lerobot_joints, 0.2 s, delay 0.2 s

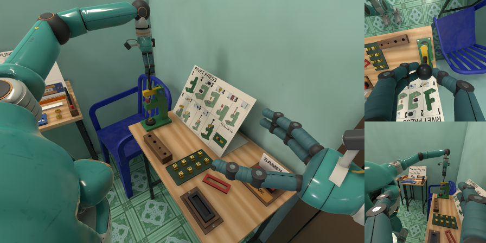R joints 52 38 12 100 -52 92 -129, 400 -147 453, -22 97 -7, 97 23 3, 126, tips 0 -75 146, 12 74 147, -12 74 147. L joints 102 89 -83 77 105 -95 -92, 486 485 315, 1 0 -100, 21 98 0, 23, tips 0 20 145, 12 -20 146, -12 -20 146. Torso joints 470. Base. Camera 191 -274 670, 41 65 -63, 85 -53 0
{"right_j1.pos": 51.9, "right_j2.pos": 38.2, "right_j3.pos": 11.9, "right_j4.pos": 100.2, "right_j5.pos": -51.9, "right_j6.pos": 92.4, "right_j7.pos": -128.5, "right_grip.pos": 100, "right_thumb_x.pos": 0.0, "right_thumb_y.pos": -74.9, "right_thumb_z.pos": 145.6, "right_index_x.pos": 11.5, "right_index_y.pos": 73.6, "right_index_z.pos": 146.7, "right_middle_x.pos": -11.5, "right_middle_y.pos": 73.6, "right_middle_z.pos": 146.7, "left_j1.pos": 102.3, "left_j2.pos": 88.8, "left_j3.pos": -83.2, "left_j4.pos": 76.6, "left_j5.pos": 105.4, "left_j6.pos": -94.6, "left_j7.pos": -91.8, "left_grip.pos": 19, "left_thumb_x.pos": 0.0, "left_thumb_y.pos": 20.4, "left_thumb_z.pos": 144.6, "left_index_x.pos": 11.5, "left_index_y.pos": -20.0, "left_index_z.pos": 146.4, "left_middle_x.pos": -11.5, "left_middle_y.pos": -20.2, "left_middle_z.pos": 146.2, "t1.pos": 470.1, "forward.pos": 0.0, "left.pos": 0.0, "turn_left.pos": 0.0}

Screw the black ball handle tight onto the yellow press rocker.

{"right_j1.pos": 51.9, "right_j2.pos": 38.2, "right_j3.pos": 12.0, "right_j4.pos": 100.2, "right_j5.pos": -51.9, "right_j6.pos": 92.4, "right_j7.pos": -128.5, "right_grip.pos": 100, "right_thumb_x.pos": 0.0, "right_thumb_y.pos": -74.9, "right_thumb_z.pos": 145.6, "right_index_x.pos": 11.5, "right_index_y.pos": 73.6, "right_index_z.pos": 146.8, "right_middle_x.pos": -11.5, "right_middle_y.pos": 73.6, "right_middle_z.pos": 146.8, "left_j1.pos": 101.0, "left_j2.pos": 88.1, "left_j3.pos": -81.2, "left_j4.pos": 75.4, "left_j5.pos": 105.3, "left_j6.pos": -95.7, "left_j7.pos": -144.9, "left_grip.pos": 7, "left_thumb_x.pos": 0.0, "left_thumb_y.pos": -3.3, "left_thumb_z.pos": 134.8, "left_index_x.pos": 11.5, "left_index_y.pos": -0.6, "left_index_z.pos": 139.3, "left_middle_x.pos": -11.5, "left_middle_y.pos": -0.8, "left_middle_z.pos": 139.3, "t1.pos": 470.2, "forward.pos": 0.0, "left.pos": 0.0, "turn_left.pos": 0.0}
